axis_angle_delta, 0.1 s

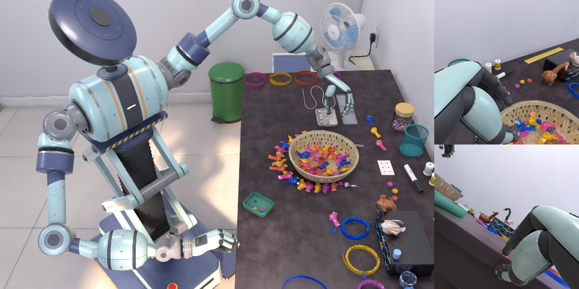R 588 8 -1, 43 60 -68, 39 55 74, 7, tips 15 32 125, 15 63 126, 6 43 75, -10 40 66. L 529 577 189, 27 -51 -82, -89 -46 0, 31, tips 15 -24 124, 21 -70 125, 4 -71 125, -12 -70 121. Camera 1206 -488 1133, -60 46 -66, 66 75 -8

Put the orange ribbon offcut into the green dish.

right position: -0.2 -0.1 -0.2; rotation: 0.83 -0.56 0.00 4.6; gripper: 0.5; thumb: 0.1 0.0 -0.1; index: -0.1 -0.2 0.0; middle: 0.0 0.0 0.0; ring: 0.0 0.0 0.0
left position: 0.0 0.0 0.0; thumb: 0.0 0.0 0.1; index: 0.0 0.0 0.0; middle: 0.0 0.0 0.0; ring: 0.0 0.0 0.0
